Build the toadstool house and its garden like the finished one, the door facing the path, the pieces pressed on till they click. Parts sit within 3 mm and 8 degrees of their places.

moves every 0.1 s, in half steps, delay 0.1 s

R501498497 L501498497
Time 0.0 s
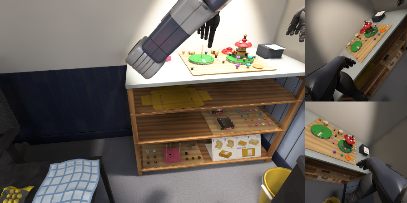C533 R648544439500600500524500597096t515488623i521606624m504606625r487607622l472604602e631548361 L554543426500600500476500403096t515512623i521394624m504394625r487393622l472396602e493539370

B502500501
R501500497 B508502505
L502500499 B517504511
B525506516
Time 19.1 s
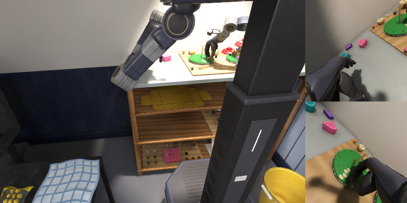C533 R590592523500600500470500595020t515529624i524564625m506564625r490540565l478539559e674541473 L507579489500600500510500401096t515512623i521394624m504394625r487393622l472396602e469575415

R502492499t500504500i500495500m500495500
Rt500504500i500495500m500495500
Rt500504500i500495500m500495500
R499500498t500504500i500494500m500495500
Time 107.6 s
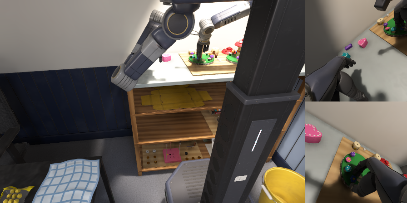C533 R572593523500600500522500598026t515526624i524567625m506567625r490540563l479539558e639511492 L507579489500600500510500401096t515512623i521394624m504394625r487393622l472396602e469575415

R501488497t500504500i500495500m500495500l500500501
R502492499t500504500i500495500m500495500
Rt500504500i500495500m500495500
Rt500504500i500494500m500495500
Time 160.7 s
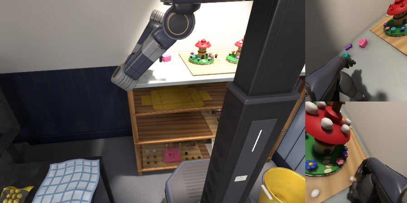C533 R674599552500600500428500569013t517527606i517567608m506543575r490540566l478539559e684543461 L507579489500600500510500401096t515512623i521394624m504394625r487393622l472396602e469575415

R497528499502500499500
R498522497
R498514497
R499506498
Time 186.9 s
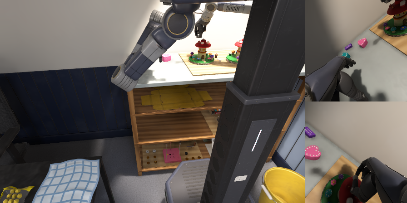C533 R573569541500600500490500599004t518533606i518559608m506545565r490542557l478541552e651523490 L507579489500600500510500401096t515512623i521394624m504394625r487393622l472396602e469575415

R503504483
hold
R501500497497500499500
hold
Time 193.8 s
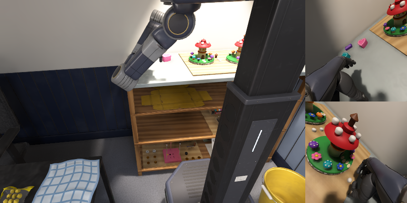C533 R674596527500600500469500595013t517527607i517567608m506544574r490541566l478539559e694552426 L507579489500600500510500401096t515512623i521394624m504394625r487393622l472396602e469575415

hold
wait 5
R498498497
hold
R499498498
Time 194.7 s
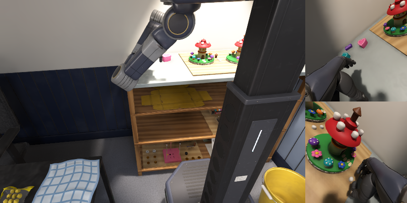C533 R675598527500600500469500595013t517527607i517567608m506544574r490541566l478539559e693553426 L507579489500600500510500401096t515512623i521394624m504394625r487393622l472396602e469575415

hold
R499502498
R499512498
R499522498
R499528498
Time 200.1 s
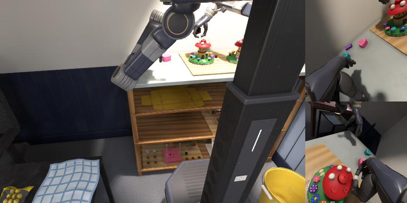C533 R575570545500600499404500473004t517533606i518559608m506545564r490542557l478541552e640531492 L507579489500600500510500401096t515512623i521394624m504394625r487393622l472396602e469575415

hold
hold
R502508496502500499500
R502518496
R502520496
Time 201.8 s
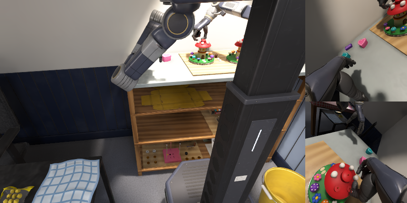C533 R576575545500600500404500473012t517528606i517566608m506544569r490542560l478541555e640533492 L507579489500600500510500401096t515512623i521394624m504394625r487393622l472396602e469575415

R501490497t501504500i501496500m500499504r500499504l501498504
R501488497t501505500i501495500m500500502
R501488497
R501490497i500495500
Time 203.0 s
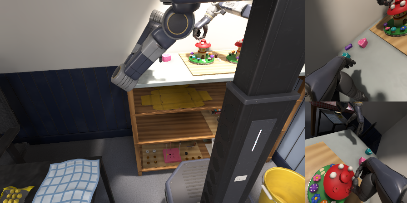C533 R575573545500600500404500473000t517537606i520551607m506544574r490540566l479539560e640533492 L507579489500600500510500401096t515512623i521394624m504394625r487393622l472396602e469575415

R503524498t500503501
Rt500503501
hold
hold
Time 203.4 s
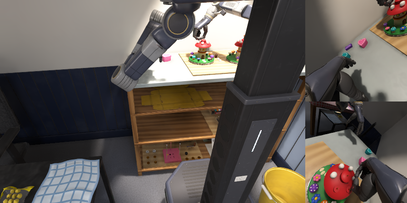C533 R575573545499600501404500473000t517538605i520551606m506544574r490540566l479539560e640533492 L507579488500600500510500401096t515512623i521394624m504394625r487393622l472396602e469575415

R503510498500500500500e506496501
R502496496t500496501i498509502e509492499
R503490498t500487502i497518501
R506484498501502502500t501486502i497520500
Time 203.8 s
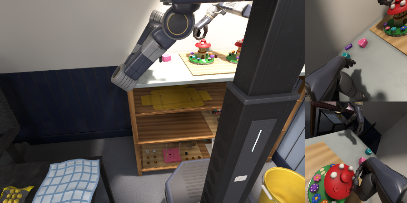C533 R576573545500600500404500473000t517537606i519555608m506544574r490540566l479539560e641532492 L507579489500600500510500401096t515512623i521394624m504394625r487393622l472396602e469575415

R516480499501512502500t500492501i498509499
R527484501499520503500t500499499i500501500
R539490505501528504500i501497500
R545496507501534504500
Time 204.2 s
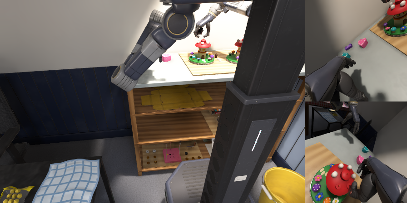C533 R580570546498600501401498484015t517527607i517569608m506544574r490540566l479539560e646532491 L507579489500600500510500401096t515512623i521394624m504394625r487393622l472396602e469575415

R547500503499536506500i500498500
R546504501499536506500
R544508498502536506500e557518467
R542514494502538506500
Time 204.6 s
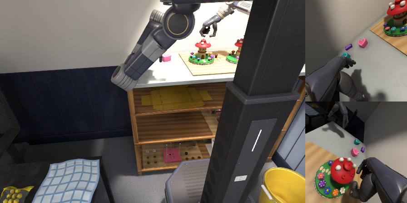C533 R590570547494600502401494512013t517527606i517567608m506544574r490540566l479539560e659537485 L507579489500600500510500401096t515512623i521394624m504394625r487393622l472396602e469575415

R540520488501536504500
R541522485501536504500
R537526480501536504500
R535530477503536505500
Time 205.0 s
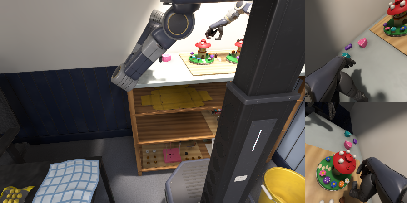C533 R599575545491600504409490539013t517527606i517566608m506544574r490540566l479539560e671542475 L507579489500600500510500401096t515512623i521394624m504394625r487393622l472396602e469575415

R535534473503536505500e542528444
R533536466502536503500
R531540463502536503500
R528546463503536505500
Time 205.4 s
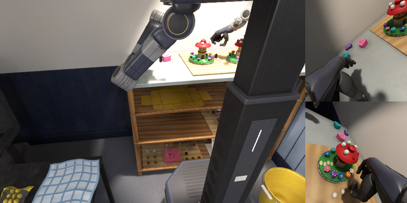C533 R606583538490599509423486563013t517527606i517566608m506544574r490540566l479539560e680549462 L507579489500600500510500401096t515512623i521394624m504394625r487393622l472396602e469575415

R525556465504534502500
R520560468503528501500
R513550480501516502500
R506534491501506502500e497518481
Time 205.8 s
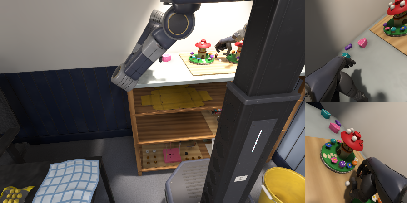C533 R611595532490599514440483578013t517527606i517566608m506544574r490540566l479539560e684559448 L507579489500600500510500401096t515512623i521394624m504394625r487393622l472396602e469575415

R502518496
hold
hold
hold
R499508498
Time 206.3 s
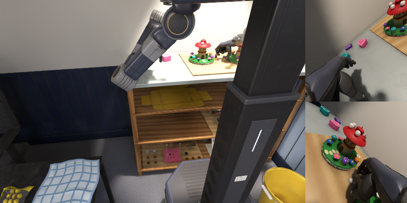C533 R612599531490598514441482579013t517527606i517566608m506544574r490540566l479539560e683562445 L507579489500600500510500401096t515512623i521394624m504394625r487393622l472396602e469575415

R500516500499502498500
R500524500
R499528498
R499524498
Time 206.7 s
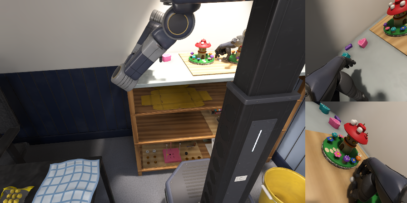C533 R612602531491599514442483580013t517527606i517566608m506544574r490540566l479539560e682564445 L507579489500600500510500401096t515512623i521394624m504394625r487393622l472396602e469575415

R499516498
R502508499
hold
hold
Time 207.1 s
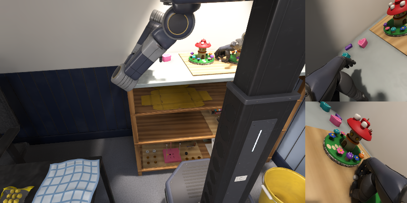C533 R611606531491599514442483580012t517528606i517566608m506544574r490540566l479539560e681565444 L507579489500600500510500401096t515512623i521394624m504394625r487393622l472396602e469575415

Rt500502501i500496500
Rt500503500i500495500
R499502498
Rt500503500i500495500
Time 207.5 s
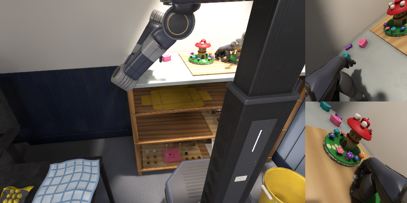C533 R612606531491599514442484580009t517529606i518563608m506544574r490540566l479539560e681565444 L507579489500600500510500401096t515512623i521394624m504394625r487393622l472396602e469575415

Rt500503501i500495500
Ri501495500
Ri500499500
Rt501501499i501498498m500500499l500500499
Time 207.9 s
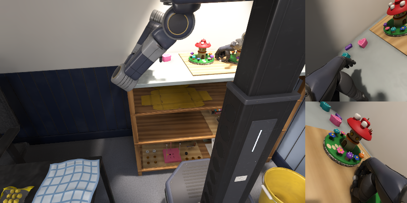C533 R612606531491599514442484580005t517531606i518559608m506544574r490540566l479539560e681565444 L507579489500600500510500401096t515512623i521394624m504394625r487393622l472396602e469575415

R499500498t501502498i501497497m500500497r500500497l501500497
R499490498
R499472498t500503499i500496499m500500497r500500497
R496442501t500503499m500500497r500500497l501500497e510474520
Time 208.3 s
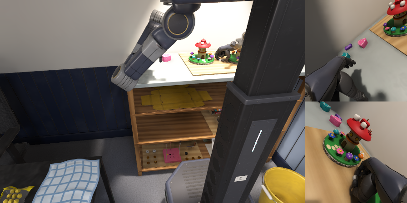C533 R611604532491599514442483580004t518532606i519559607m507544572r490540563l479539557e681565444 L507579489500600500510500401096t515512623i521394624m504394625r487393622l472396602e469575415

R488420503501502502500m500500497e511462531
R474410508500504500500m500500497r500500497
R462408511500506500500i501495498m500500497r500501497l500501498
R452410515500506500500
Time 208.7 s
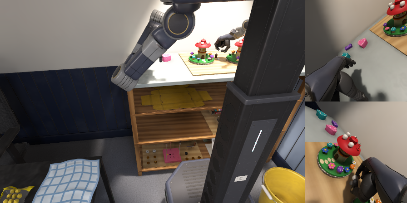C533 R607587533491599514444483581004t518533606i518559608m507544568r490540560l479539555e683558451 L507579489500600500510500401096t515512623i521394624m504394625r487393622l472396602e469575415

R447418518500506500500m500500497e478450572
R443436518500508500500i501497498m500501498r500501499l500501499e471454569
R444456517500508500500t500501499m500500499
R457480514501506502500i500498499m500500502r500501501l500501501
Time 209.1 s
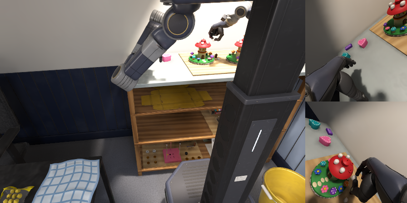C533 R595571537492599514448483584003t518533606i519558608m507544565r490541558l479540553e678548466 L507579489500600500510500401096t515512623i521394624m504394625r487393622l472396602e469575415

R472498509501504502500
R488504503m500500502
Rt500502499i501496499l500499501
hold
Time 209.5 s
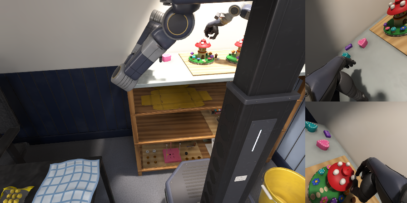C533 R590570539491599514451483585003t518533606i518558608m507544567r490542560l479541554e673546472 L507579489500600500510500401096t515512623i521394624m504394625r487393622l472396602e469575415

hold
R502500499499500496500
R502502499497500492500
R501504502494502487500
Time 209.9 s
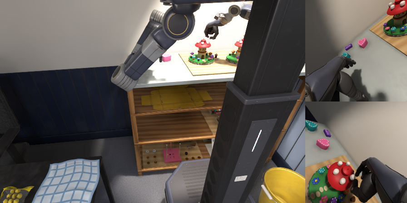C533 R590570540494599514450485585002t518533606i519557608m507544567r490542560l478540555e673546472 L507579489500600500510500401096t515512623i521394624m504394625r487393622l472396602e469575415

R501504502492502484500
R501504502494500487500
R502506499495500492500
R503510498
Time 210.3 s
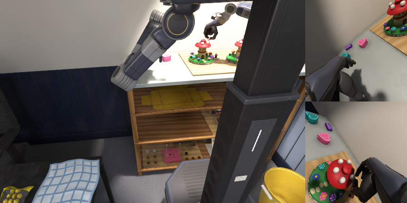C533 R591572540503600509450494586002t518533606i519557608m507544567r490542560l478540555e670542476 L507579489500600500510500401096t515512623i521394624m504394625r487393622l472396602e469575415

R502512499
R502508499
R501502497t500501500i500498500m500500501r500500501
Rt500502501i500498501m500499507r500499506l501499505
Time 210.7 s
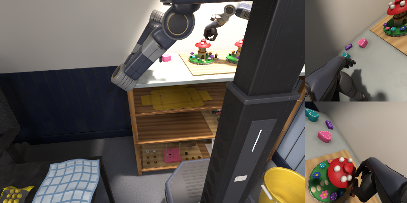C533 R591574540504600508450495586000t518535605i519555607m507544567r490542560l478540555e669542476 L507579489500600500510500401096t515512623i521394624m504394625r487393622l472396602e469575415

Rt500504501i500497501
Rt500504500
Rt500504500
Rt500504500
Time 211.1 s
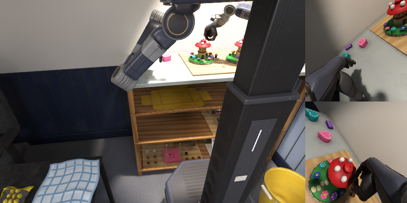C533 R591574540504600508450495586000t518538606i519552608m507543574r490541565l479539559e669542476 L507579489500600500510500401096t515512623i521394624m504394625r487393622l472396602e469575415

Rt500504500
Rt500500499i500498499
Rt500501499i501496498m500501498r500500499l500501498
Rm500500497r500500497l500500498
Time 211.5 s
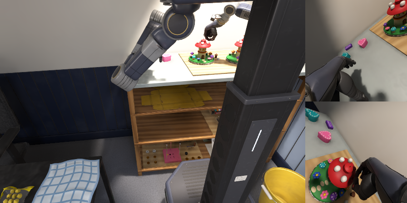C533 R591574540504600508450495586000t518540606i519552609m507543574r490541566l479539560e669542476 L507579489500600500510500401096t515512623i521394624m504394625r487393622l472396602e469575415

Rt500502499m500500497l500500497
Rm500500497r500500497l500500498
Rl500501498
Rm500500498r499501498
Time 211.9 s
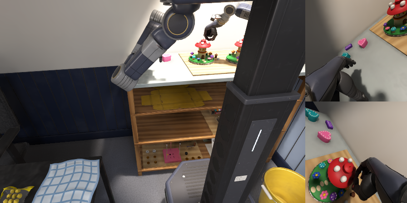C533 R591574540504600508450495587000t518540606i520552608m507543570r491541562l479539556e669542476 L507579489500600500510500401096t515512623i521394624m504394625r487393622l472396602e469575415

Rl500501499
Rm500500499
hold
hold
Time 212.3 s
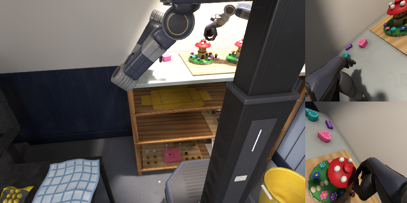C533 R591574540504600508450495587000t518540606i520552609m507543569r490541561l478540555e669542476 L507579489500600500510500401096t515512623i521394624m504394625r487393622l472396602e469575415

hold
hold
hold
hold
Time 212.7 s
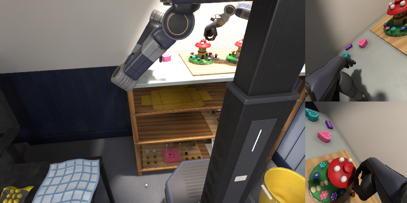C533 R591574540504600508450495587000t518540606i520552609m507544568r490541561l478540555e669542476 L507579489500600500510500401096t515512623i521394624m504394625r487393622l472396602e469575415

hold
hold
hold
hold
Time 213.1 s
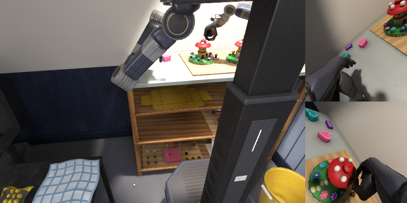C533 R591574540504600508450495587000t518540606i520552609m507544568r490541561l478540555e669542476 L507579489500600500510500401096t515512623i521394624m504394625r487393622l472396602e469575415

hold
hold
hold
hold
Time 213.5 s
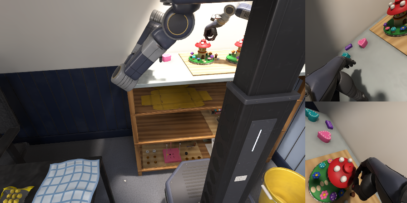C533 R591574540504600508450495587000t518540606i520552609m507544568r490541561l478540555e669542476 L507579489500600500510500401096t515512623i521394624m504394625r487393622l472396602e469575415

hold
hold
hold
hold
